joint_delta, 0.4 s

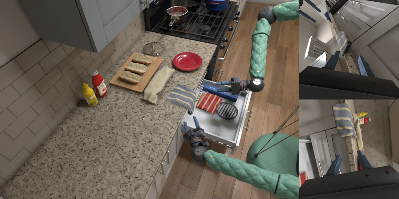R joints 62 17 -114 107 -28 -81 18, 662 158 448, 93 30 -21, 20 7 98, 50. L joints 3 44 -14 80 -36 53 -68, 735 445 401, 57 -82 -1, 64 45 -62, 58. Torso joints 870. Base. Camera 567 1069 1366, 37 -53 -76, -87 -49 -8

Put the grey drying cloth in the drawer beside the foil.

L513484505485480518439500 B500500500
